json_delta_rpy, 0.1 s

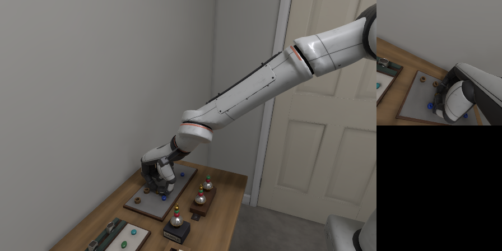R 696 17 19, 0 1 -100, 96 -27 0, 0, tips 24 53 155, 26 78 157, 9 62 105, -14 57 94, -30 55 85. Camera 391 516 497, 34 -85 -39, -93 -38 1

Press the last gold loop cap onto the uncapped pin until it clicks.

{"arm": {"thumb": {"thumb_x": 0.0, "thumb_y": -2.8, "thumb_z": -1.9}, "index": {"index_x": -0.8, "index_y": 1.1, "index_z": -1.9}, "ring": {"ring_x": 0.1, "ring_y": -0.1, "ring_z": -1.0}}}
